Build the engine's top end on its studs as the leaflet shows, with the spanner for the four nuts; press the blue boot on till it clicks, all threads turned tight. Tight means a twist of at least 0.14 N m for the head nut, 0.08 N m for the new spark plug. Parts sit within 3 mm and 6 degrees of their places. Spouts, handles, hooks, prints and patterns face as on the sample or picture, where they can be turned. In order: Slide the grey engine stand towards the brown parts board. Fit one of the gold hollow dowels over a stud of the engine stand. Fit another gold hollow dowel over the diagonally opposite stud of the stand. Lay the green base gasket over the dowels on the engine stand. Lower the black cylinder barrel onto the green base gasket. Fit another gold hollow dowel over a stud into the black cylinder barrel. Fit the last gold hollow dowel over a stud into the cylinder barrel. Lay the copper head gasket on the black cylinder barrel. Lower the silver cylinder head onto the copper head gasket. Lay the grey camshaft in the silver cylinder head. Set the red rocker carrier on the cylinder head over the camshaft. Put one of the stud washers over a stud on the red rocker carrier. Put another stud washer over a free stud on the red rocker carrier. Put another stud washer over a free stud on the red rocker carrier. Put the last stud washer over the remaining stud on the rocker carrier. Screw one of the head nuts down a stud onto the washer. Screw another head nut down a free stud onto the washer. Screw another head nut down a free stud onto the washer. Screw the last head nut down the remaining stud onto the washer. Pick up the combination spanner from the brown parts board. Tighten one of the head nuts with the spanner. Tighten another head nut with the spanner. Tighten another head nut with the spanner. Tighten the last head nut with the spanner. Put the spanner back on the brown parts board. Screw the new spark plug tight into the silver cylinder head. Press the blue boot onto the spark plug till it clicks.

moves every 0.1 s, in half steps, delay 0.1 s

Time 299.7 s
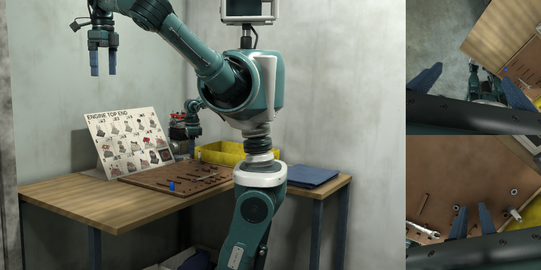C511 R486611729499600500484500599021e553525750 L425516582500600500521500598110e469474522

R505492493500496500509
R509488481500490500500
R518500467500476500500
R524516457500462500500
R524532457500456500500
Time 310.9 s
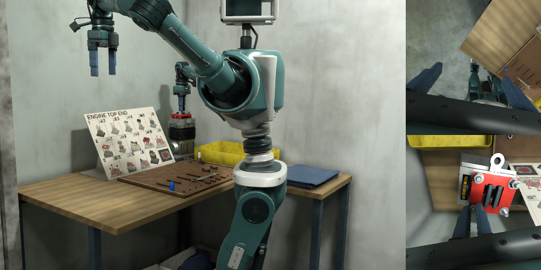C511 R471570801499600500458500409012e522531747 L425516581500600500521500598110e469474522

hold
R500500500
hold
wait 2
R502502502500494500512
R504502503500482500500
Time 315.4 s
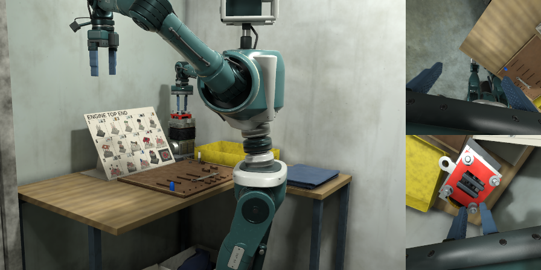C511 R471570801499600501400499492024e525526749 L425516582500600500521500598110e469474522

R500500500500554500500
R500500500500590500500
R500500500500606500500
R500500500500610500500
R498500500500610500500
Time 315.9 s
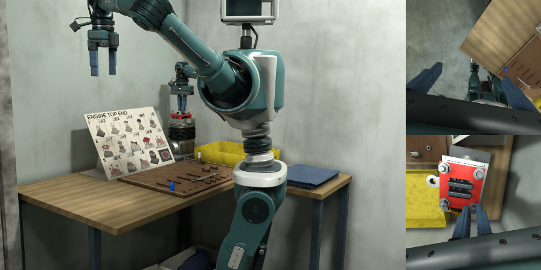C511 R471570801499600501412499548012e525526748 L425516582500600500521500598110e469474522

R498500500500610500500
R498500500500612502500
R498498500500610502500e498510498
R498498500500610502500
R498498500500610502500
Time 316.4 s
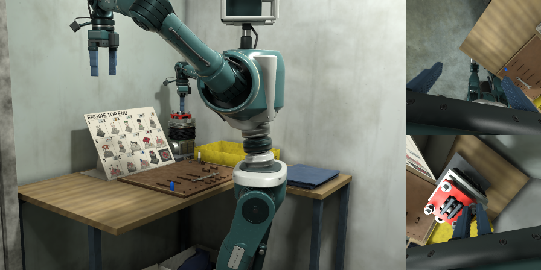C511 R471570801500600500495500600012e524527748 L425516582500600500521500598110e469474522

R498498500500610502500
R498498502500612502500
R498498502500612502500
R498498502502610502500
R498498502502610500500
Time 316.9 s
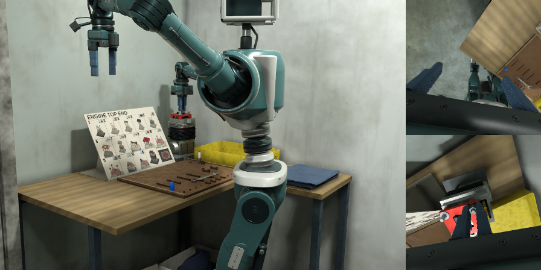C511 R471570801499600500583501555012e523528748 L425516582500600500521500598110e469474522

R498498502500610500500
R498498502502610502500
R500498502502610502500
R500498502500612502500
R500498502500612500500
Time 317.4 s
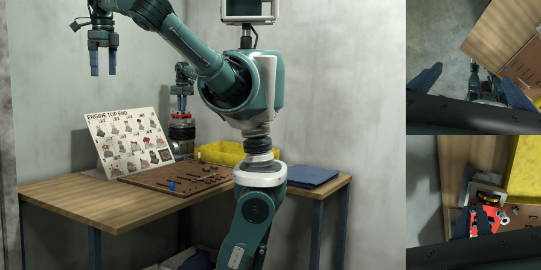C511 R471570801499600500591501458012e523529748 L425516582500600500521500598110e469474522

R500498502500610500500
R500498502500610502500
R500498502500612502500
R500498502500608500500
R500498500502592500500
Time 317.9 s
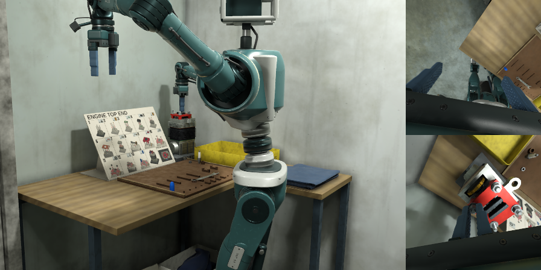C511 R471571801499600500511500401012e523530747 L425516582500600500521500598110e469474522

R500498500502572500500
R500498500500542500500
hold
hold
hold
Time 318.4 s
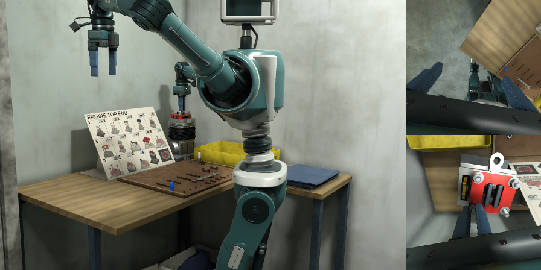C511 R471571801499600501458500409012e522531747 L425516582500600500521500598110e469474522

hold
hold
R500496500
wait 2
R500496500500494500512
R500496500500482500500
R500498500500446500500
R500500500500410500500
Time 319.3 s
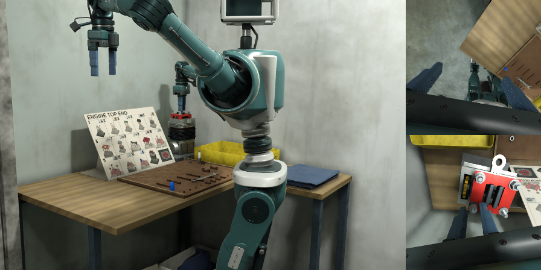C511 R471570801499600500477500403024e522530747 L425516582500600500521500598110e469474522

R502500500500394500500
R502500500500390500500
R500500500500390500500
R500502500500388500500
R500500500502388500500
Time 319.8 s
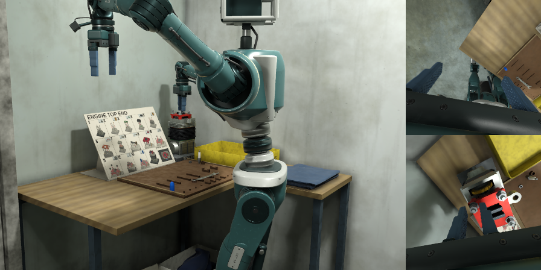C511 R471570801499600500570501429024e523529748 L425516582500600500521500598110e469474522

R500500500502390500500
R500500500500390498500
R500500500500388498500
R500500500500388500500
R500500500500388500500
